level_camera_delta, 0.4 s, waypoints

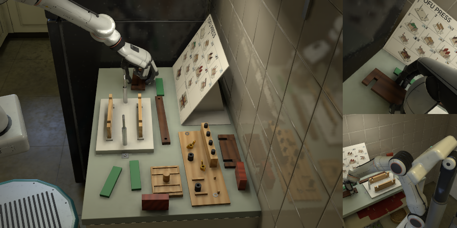R -108 920 1382, 0 100 3, 100 0 9, 55, tips 21 28 176, 34 106 178, 9 104 177, -14 59 81, -31 59 73. Base. Camera 950, 2 62 78, 100 -3 0

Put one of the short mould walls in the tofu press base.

R500445500499501500486t501519497i499491499m500492498r499503498l501500500 B500500500
